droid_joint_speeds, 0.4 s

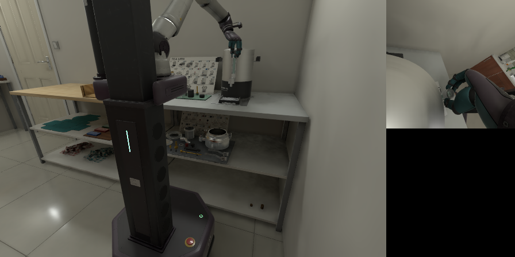R joints 17 43 6 59 -35 99 125, 561 -228 1052, 1 0 -100, -71 -70 -1, 19, tips 13 30 124, 24 64 125, 6 64 124, -9 40 58, -21 40 53. Torso joints 664. Base. Camera -598 -419 1044, 86 35 -37, 37 -93 -2

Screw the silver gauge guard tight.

[0.04, -0.41, 0.13, 0.70, -0.37, -0.80, -0.76, 0.75, -0.005, -0.022, 0.003, 0.001, 0.014, 0.001, 0.000, 0.014, 0.002, 0.000, 0.000, 0.000, -0.001, 0.000, 0.003, -0.001, 0.000, 0.000, 0.000]
